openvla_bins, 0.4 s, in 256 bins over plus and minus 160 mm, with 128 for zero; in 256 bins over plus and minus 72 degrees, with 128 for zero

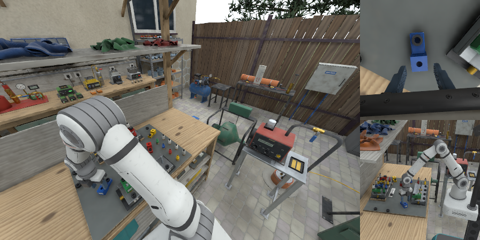R -420 344 630, 0 81 58, 100 4 -6, 52. Base. Camera 728, 0 -81 -58

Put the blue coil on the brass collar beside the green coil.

128 129 129 128 128 128 121 128 128 128
